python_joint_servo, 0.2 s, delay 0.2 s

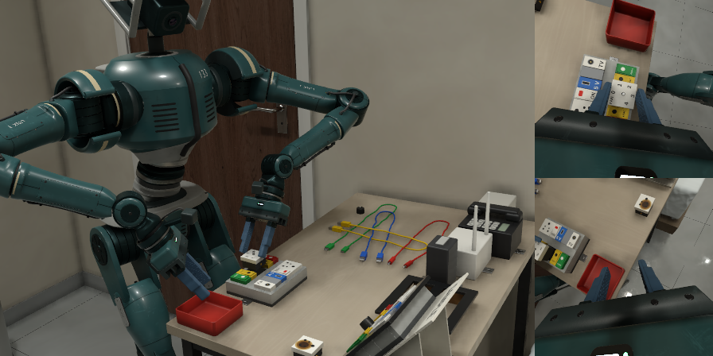R joints 90 71 -120 125 -116 32 14, 402 -205 127, 37 44 -82, 76 -65 -1, 50. L joints 71 43 -111 129 -136 41 21, 300 23 86, 12 -56 -82, -98 -19 -1, 43. Torso joints 418. Base. Camera 1262 -824 691, -69 65 -32, 70 71 -6
right.servo_j([1.577, 1.247, -2.092, 2.189, -2.027, 0.551, 0.239])
right.gripper.move(0.050)
left.servo_j([1.242, 0.747, -1.931, 2.247, -2.373, 0.715, 0.375])
left.gripper.move(0.043)
torso.move(0.418)
base.move(0.000, 0.000, 0.000)

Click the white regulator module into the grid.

left.servo_j([1.241, 0.747, -1.930, 2.247, -2.376, 0.718, 0.377])
left.gripper.move(0.034)
